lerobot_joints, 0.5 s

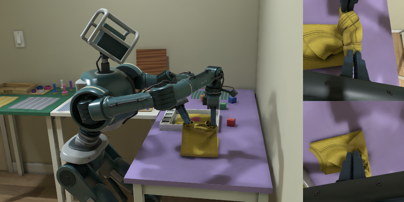R joints 104 9 -93 72 102 -96 60, 503 -8 929, 0 -5 -100, 6 -100 5, 3. L joints 83 21 -71 126 61 -98 86, 393 -14 931, 51 -26 -82, -26 -96 14, 5. Torso joints 265. Base. Camera 646 -1453 1497, -26 92 -31, 96 26 -5
{"right_j1.pos": 103.7, "right_j2.pos": 8.7, "right_j3.pos": -92.6, "right_j4.pos": 71.8, "right_j5.pos": 101.8, "right_j6.pos": -96.2, "right_j7.pos": 59.8, "right_grip.pos": 3, "left_j1.pos": 83.4, "left_j2.pos": 20.5, "left_j3.pos": -71.0, "left_j4.pos": 126.4, "left_j5.pos": 60.8, "left_j6.pos": -97.9, "left_j7.pos": 85.5, "left_grip.pos": 4, "t1.pos": 265.1, "forward.pos": 0.0, "left.pos": 0.0, "turn_left.pos": 0.0}

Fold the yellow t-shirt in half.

{"right_j1.pos": 102.1, "right_j2.pos": -0.2, "right_j3.pos": -92.9, "right_j4.pos": 64.5, "right_j5.pos": 100.5, "right_j6.pos": -95.2, "right_j7.pos": 61.2, "right_grip.pos": 0, "left_j1.pos": 79.7, "left_j2.pos": 32.7, "left_j3.pos": -69.7, "left_j4.pos": 134.5, "left_j5.pos": 60.2, "left_j6.pos": -93.3, "left_j7.pos": 82.6, "left_grip.pos": 0, "t1.pos": 266.6, "forward.pos": 0.0, "left.pos": 0.0, "turn_left.pos": 0.0}
